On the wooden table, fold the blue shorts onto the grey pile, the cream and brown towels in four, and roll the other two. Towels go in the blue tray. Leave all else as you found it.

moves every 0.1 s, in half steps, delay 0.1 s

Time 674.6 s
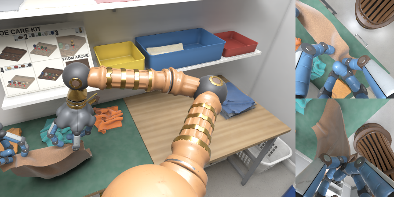C539 R435644360477597492535501406004t500495675i480500642m500519679r453500679e554595372 L384644341522597509535501406003t500503674i547500679m500481679r520500642e289580268

R507434487e496466499 L502434487
R506434489e496468499 L502434487
R507436487e494466497 L504436484
R507440482e492466497 L507440482
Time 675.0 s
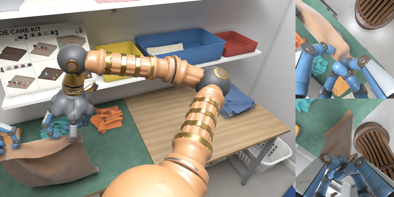C539 R437629358477597492535501406004t500495675i480500642m500519679r453500679e554586371 L384629339522597509535501406003t500503674i547500679m500481679r520500642e290572265

R506440480e492466497 L509440480
R506440480e494470497 L506440480
R507440482e494466494 L506442480
R507446482 L507446482
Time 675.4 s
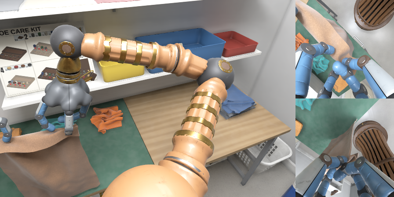C539 R438615354477597492535501406004t500496675i480500642m500519679r453500679e554578370 L386615335522597509535501406003t500503674i547500679m500481679r520500642e291566263

R504466487 L506466489
hold
hold
hold
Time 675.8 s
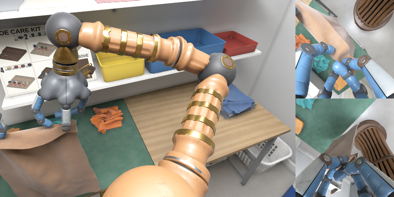C539 R439610352477597492535500406004t500496675i480500642m500519679r453500679e553574369 L387610333522597509535500406003t500503674i547500679m500481679r520500642e292562262

L500498497
hold
L500498494
R501498496 L500498494
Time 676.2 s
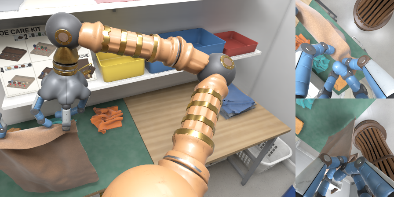C539 R439610352477597491535500406004t500496675i480500642m500519679r453500679e553574369 L387610333522597509535500406003t500503674i547500679m500481679r520500642e292562262

hold
hold
hold
hold
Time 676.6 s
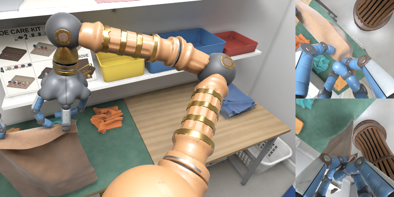C539 R439610352477597492535500406004t500496675i480500642m500519679r453500679e553574369 L386609333522597509535500406003t500503674i547500679m500481679r520500642e292562262

hold
hold
hold
hold
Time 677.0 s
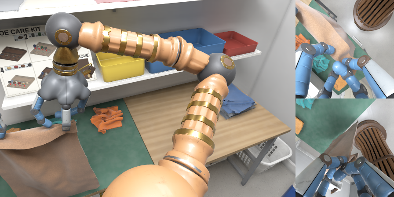C539 R439610352477597492535500406004t500496675i480500642m500519679r453500679e553574369 L386609333522597509535500406003t500503674i547500679m500481679r520500642e292562262

hold
B500499500
B499495500
B498488500
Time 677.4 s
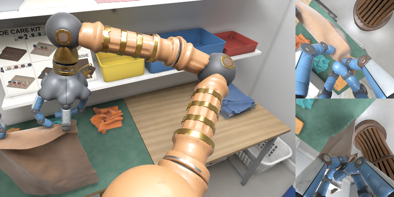C539 R439610352477597492535500406004t500496675i480500642m500519679r453500679e553574369 L387610333522597509535500406003t500503674i547500679m500481679r520500642e292562262

B497482500
B496476499
B496471499
B495465499
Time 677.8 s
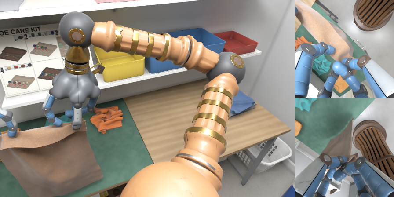C539 R448610354477597492535500406004t500496675i480500642m500519679r453500679e561574370 L396610335523597509535500406003t500503674i547500679m500481679r520500642e300562264

B494461499
B493456499
B493452499
B492448499
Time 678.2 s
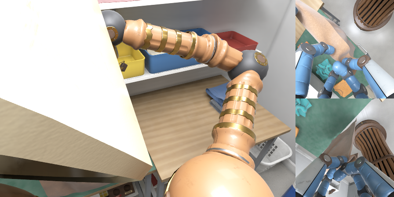C539 R466610358477597492534500406004t500496675i480500642m500519679r453500679e578574374 L414610339523597509535500406003t500503674i547500679m500481679r520500642e317562268

B492444499
B491441499
B491438498
B490436498
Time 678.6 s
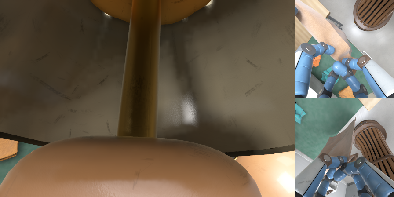C539 R492610364477597492534500406004t500496675i480500642m500519679r453500679e603574379 L440610344523597508534500406003t500503674i547500679m500481679r520500642e342562273

B490434499
B490433499
B490432498
B490432498
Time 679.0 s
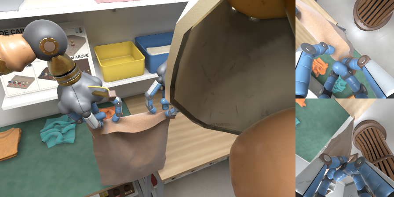C539 R523610370477597492534500406004t500496675i480500642m500519679r453500679e633574384 L470609351523597508534500406003t500503674i547500679m500481679r520500642e371562280

B490433499
B490434499
B490435498
B490436498
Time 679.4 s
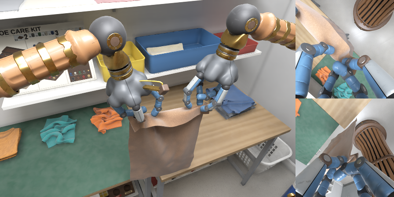C539 R553610376477597492533500406004t500496675i480500642m500519679r453500679e664574390 L500609357522597508534500406003t500503674i547500679m500481679r520500642e401562287

B490439499
B491442499
B492445498
B492449499
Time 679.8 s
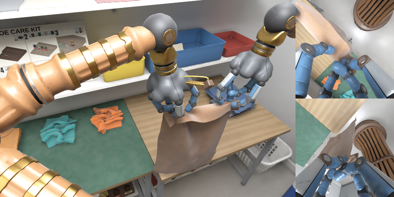C539 R581610381477597492533500406004t500496675i480500642m500519679r453500679e692574395 L528609363522597508533500406003t500503674i547500679m500481679r520500642e429562293

B493453499
B494457499
B494462499
B495467499
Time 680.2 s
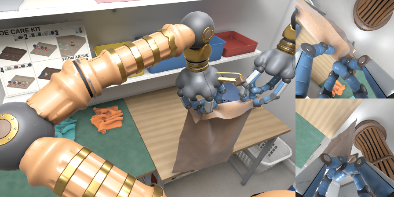C539 R602610385477597492533500405004t500496675i480500642m500519679r453500679e714574399 L549609367522597508533500406003t500503674i547500679m500481679r520500642e450562298

B496472499
B497478500
B498484500
B498490500
